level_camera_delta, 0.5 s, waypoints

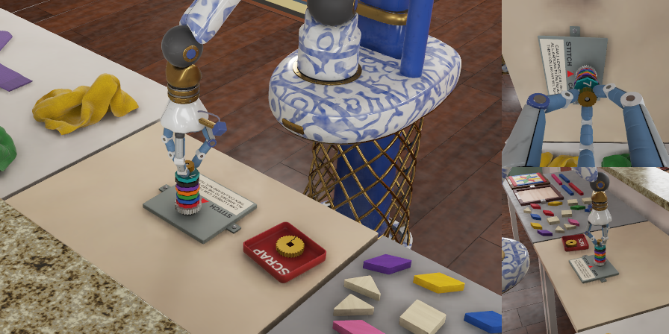R -114 854 1260, -1 100 -1, -94 -1 -35, 21, tips 0 -18 145, 22 9 146, -10 9 143. Base. Camera 980, 1 56 83, 100 -2 0

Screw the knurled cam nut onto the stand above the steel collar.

R502498500500527500485t500523486i462484473m521483482 B500500500
